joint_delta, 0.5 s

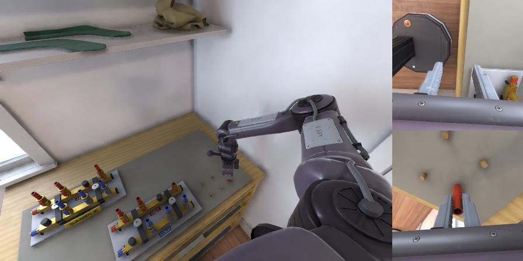R joints 83 64 -122 86 -62 -4 74, 396 -443 61, -13 -11 -98, 64 -77 0, 14. L joints 100 55 -121 135 -69 -12 74, 308 196 184, 0 0 -100, 100 -4 0, 46. Torso joints 855. Base. Camera 125 -49 763, 61 -43 -67, -57 -82 0

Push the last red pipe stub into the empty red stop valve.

R594434549596347517779486 L501499497499503499499500 T501
